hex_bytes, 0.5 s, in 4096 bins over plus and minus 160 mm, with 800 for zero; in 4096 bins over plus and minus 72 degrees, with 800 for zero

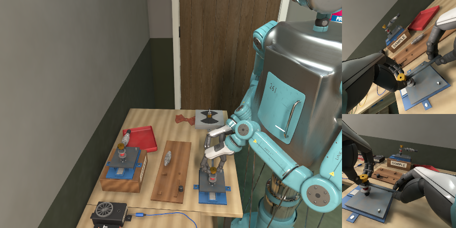R 155 739 841, -20 81 -55, -97 -12 19, 3, tips 16 38 124, 24 56 125, 7 54 126. L 142 717 731, 1 100 0, 100 -1 -3, 20, tips 16 -30 124, 24 -64 125, 6 -65 125. Base. Camera 825, -2 53 85, 100 3 0

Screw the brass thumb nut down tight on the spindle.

800800800800800800FE68008008008008008008008008008007FC809803805CD3F3F80080080080080080080380E801800800800
